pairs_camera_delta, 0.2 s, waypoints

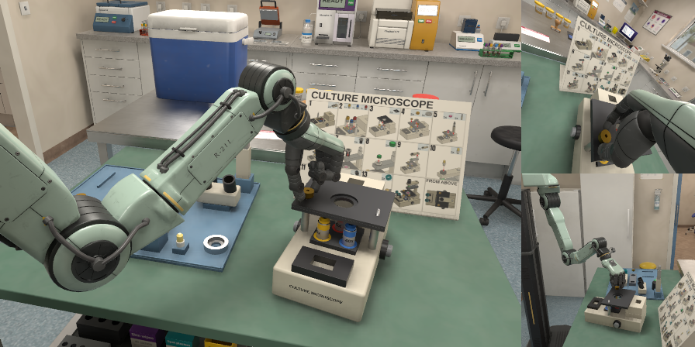R 95 30 815, -1 89 46, 81 -26 53, 15, tips 16 32 148, 25 78 150, 8 53 84, -13 49 75. Camera 561, 3 -89 -45

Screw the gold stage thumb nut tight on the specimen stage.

position x=+0 y=+0 z=-1 rotation rx=-0.5 ry=+0.1 rz=+0.0 grip=-4 thumb thumb_x=+3 thumb_y=+5 thumb_z=+0 index index_x=-4 index_y=-2 index_z=+1 middle middle_x=+0 middle_y=-1 middle_z=+5 ring ring_x=+0 ring_y=+0 ring_z=+4
